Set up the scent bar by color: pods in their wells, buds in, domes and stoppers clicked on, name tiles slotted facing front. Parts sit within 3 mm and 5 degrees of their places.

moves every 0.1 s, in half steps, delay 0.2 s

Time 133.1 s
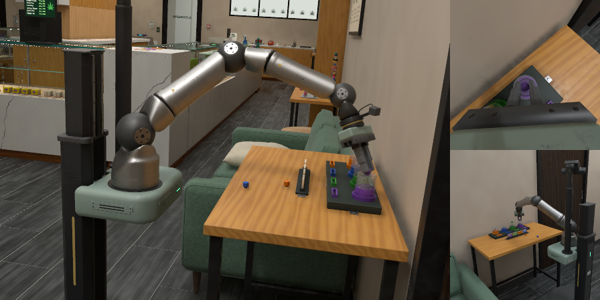C515 R608598581534586463426500433017e506526632

hold
hold
Re500492490
Re499484477
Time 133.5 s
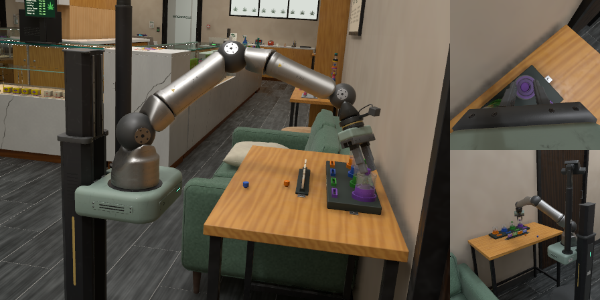C515 R608599581534586463426500433035e506526632

Re496482471
Re496482471
R499494502
R496476499
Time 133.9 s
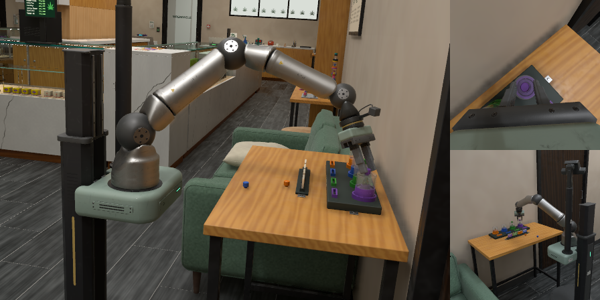C515 R608599581534586463426500433035e505523628

R484466506
R448472515
R416486527
R399498530
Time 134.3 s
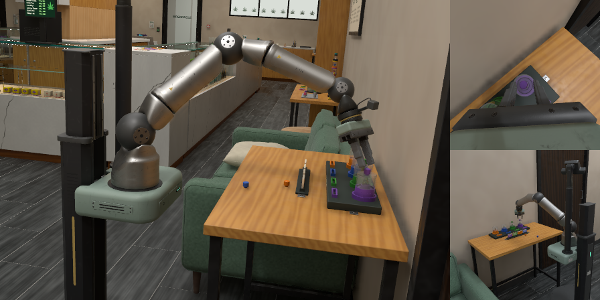C515 R603593583534586463426500432035e500517628

R398508529
R396512531e419454512
R395512533
R395512530
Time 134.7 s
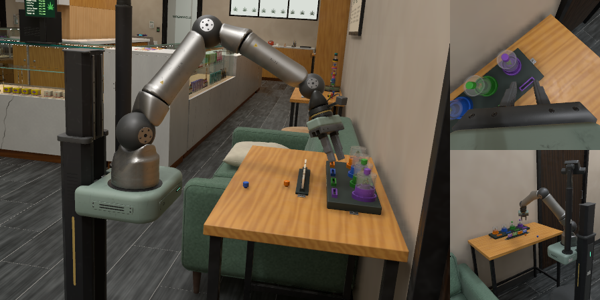C515 R584594589534586463426500432035e486508632

R396512531
R396510531
R396510531
R399512530
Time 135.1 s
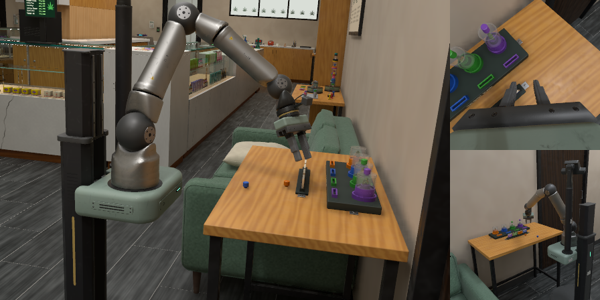C515 R557597597534586463426500432035e462497633

R405510529e424478477
R416508527e434476458
R427508522e445482460
R435510521e452490474
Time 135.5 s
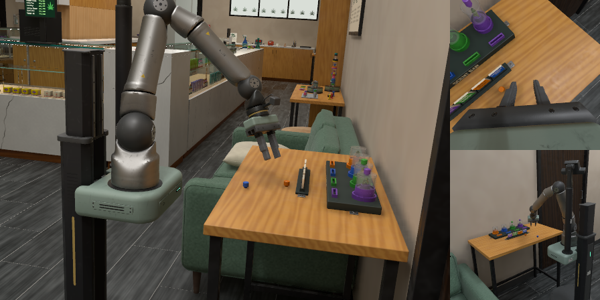C515 R536599604534586463426500432035e445492628

R443520517e466496493
R455530513e483502510
R476532507e501504516
R493526503e515504510
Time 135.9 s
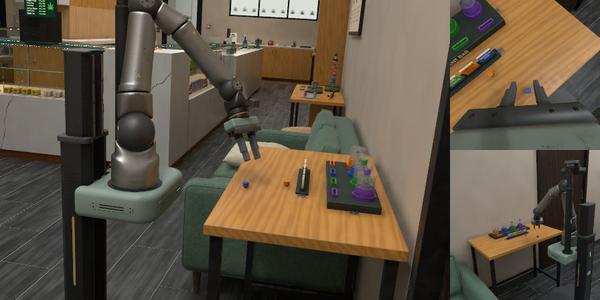C515 R524603607534586463426500432035e438491626

R502514501
R502506501
hold
hold
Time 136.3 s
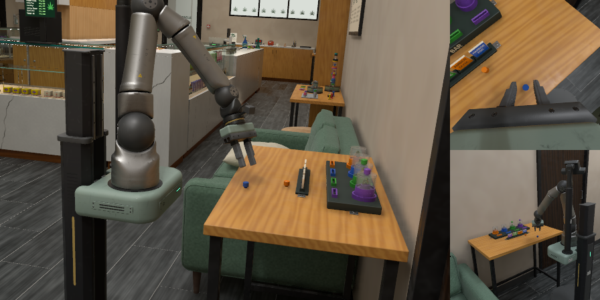C515 R523607608534586463426500432035e440492628

hold
R498514499
R500532500
R502550501
R500558500
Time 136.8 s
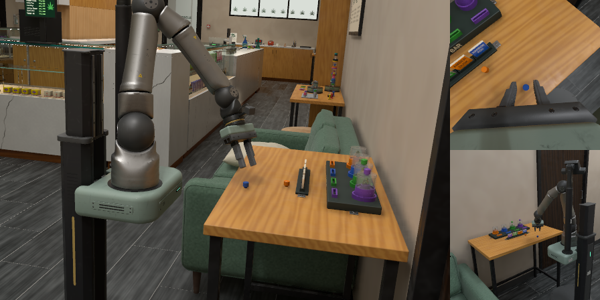C515 R523609608534586463426500433035e442493632

R500548500
R500530500
R500514500
hold
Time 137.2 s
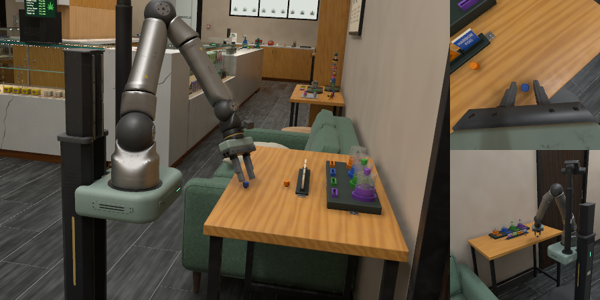C515 R523619608534586462426499433035e448498641

hold
hold
R500500500500500500473
hold
hold
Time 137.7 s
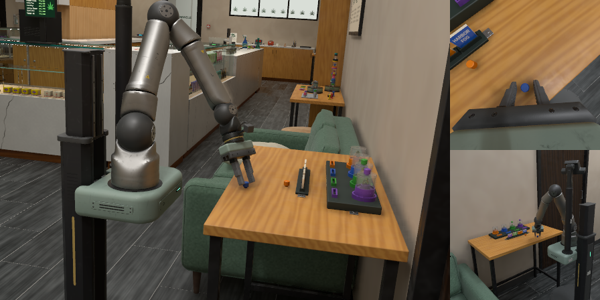C515 R523621608534586463426500433035e450499642

hold
R502490501
R503474502
R523462506
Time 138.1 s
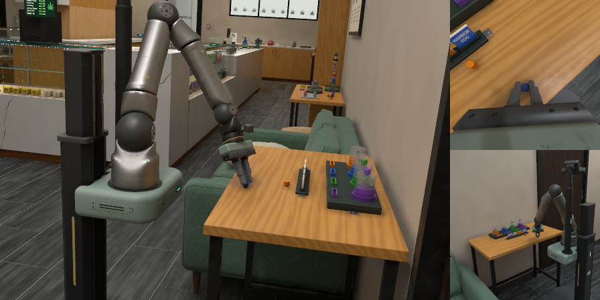C515 R523621608534586463426499433017e450499642

R555456516500498500500
R583458523
R593466527500498500500
R597472528
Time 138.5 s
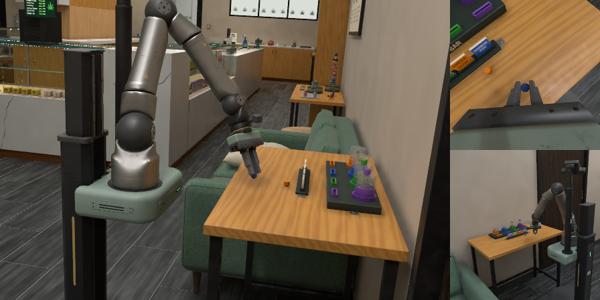C515 R531612610534587463427500432017e449496636

R599472529501496498500
R599472529
R597472528e553526522
R597472528500496500500e552534531
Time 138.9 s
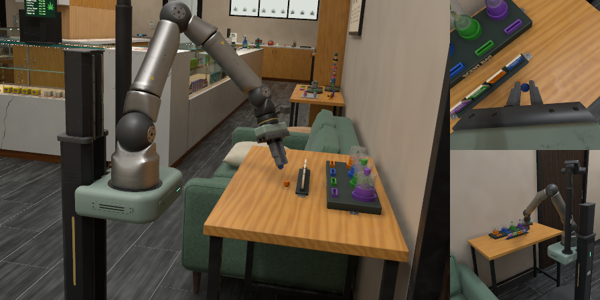C515 R553606616534587464428500431017e460499638

R596472529e550542537
R596472529501496498500e552548541
R597472528e554552537
R597472528e561554527
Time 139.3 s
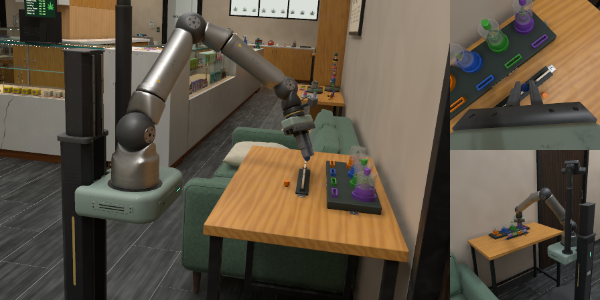C515 R575600622535587465429499429017e472506644

R599472529500498500500e564558520
R599472529501496498500e568562510
R597470528499496497500e573568504
R596474527499496497500e577574497
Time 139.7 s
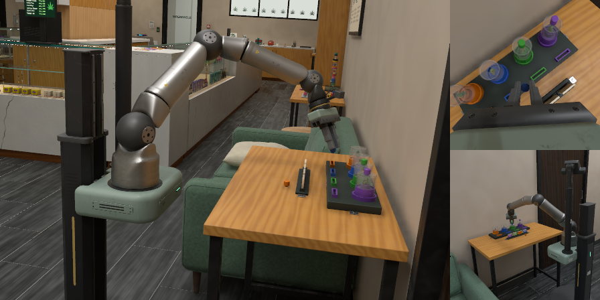C515 R596593629535587465430499428017e486518650

R596482527e583584484
R573502521501498498500e567574483
R534526511
R507528505
